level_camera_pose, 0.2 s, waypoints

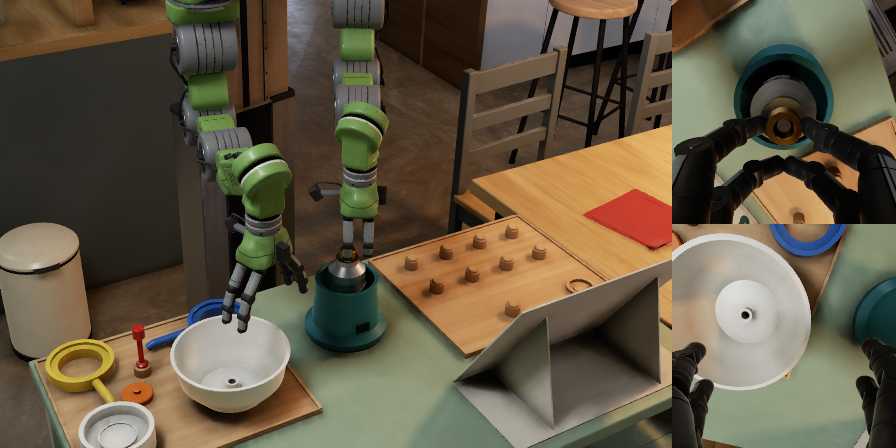R -102 961 1291, 0 100 0, 66 0 75, 126, tips 18 -74 147, 18 74 147, -18 74 147, -18 -74 147. L 57 960 1454, 0 100 0, 1 0 100, 25, tips 18 20 147, 18 -21 147, -18 -6 142, -18 7 142. Base. Camera 1144, 1 53 85, 100 -2 0
R474740573500600500566500575126t500500500i500500500m500500500r500500500 L514740614500600500501500600025t500500500i500500500m500500500r500500500 B500500500

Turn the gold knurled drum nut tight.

L514740611500600501548499588010t500487495i500519493m500504498r500495498
